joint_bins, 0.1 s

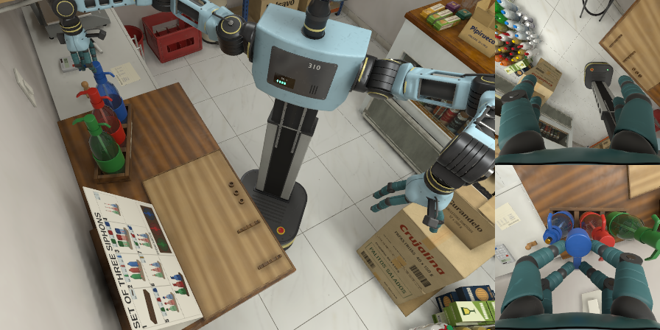R joints 70 111 -67 74 96 -96 -66, 239 -695 377, 1 1 -100, 86 51 1, 28, tips 19 -21 130, 19 24 130, -19 9 130, -19 -12 130. L joints 143 56 -126 88 117 -101 116, 465 346 505, 0 0 -100, 0 -100 0, 112, tips 19 66 131, 19 -66 131, -19 -66 131, -19 66 131. Torso joints 898. Base. Camera 901 75 1165, -52 -14 -84, -35 94 7

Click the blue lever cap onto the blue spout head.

126 121 129 108 125 129 116 30 128 128 128 128 128 128 128 128 128 128 128 128 128 128 128 128 128 128 128 255 128 128 128 128 128 128 128 128 128 128 128 128 128 128 128 128
